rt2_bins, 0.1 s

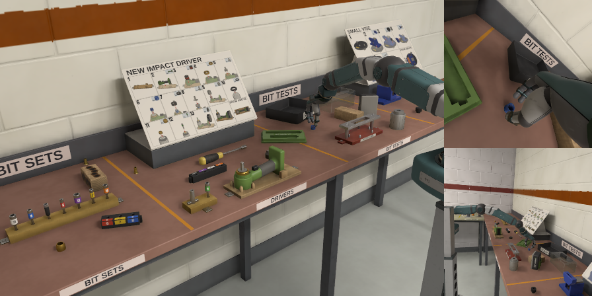R -38 -781 38, 0 0 -100, -15 -99 0, 32, tips 15 23 124, 21 70 125, 4 70 125. Base. Camera 1047 657 690, -37 -84 -40, -90 42 -4

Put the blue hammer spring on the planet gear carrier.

0 128 128 123 128 128 128 182 128 131 128 128 126 128 128 124 128 128 128 128
